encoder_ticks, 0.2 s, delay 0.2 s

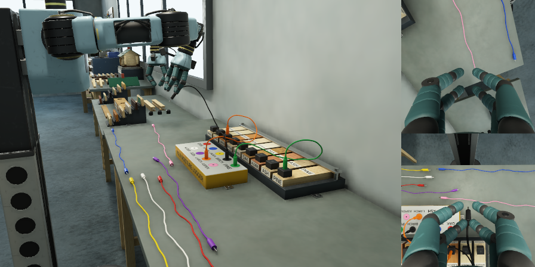R joints 93 7 -91 73 114 -99 -22, 415 27 247, -38 1 -93, 1 100 1, 14, tips 19 -15 131, 19 15 131, -19 9 130, -19 -9 130. L joints 80 76 -76 104 94 -95 3, 440 368 228, -3 -8 -100, -91 42 0, 14, tips 19 15 131, 19 -15 131, -19 -15 131, -19 16 131. Torso joints 742. Base. Camera 83 -1169 419, 33 90 -27, 94 -35 -2
3111,2131,1017,2881,3342,922,1798,14,19,-15,131,19,15,131,-19,9,130,-19,-9,130,2963,2915,1185,3227,3114,969,2078,14,19,15,131,19,-15,131,-19,-15,131,-19,16,131,742,0,0,2048

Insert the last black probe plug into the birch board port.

3137,2250,996,2973,3169,986,1503,14,19,-15,132,19,15,131,-21,-1,127,-20,1,127,2961,2916,1184,3227,3112,972,2078,13,19,15,132,19,-15,131,-19,-16,131,-19,15,131,744,0,0,2048
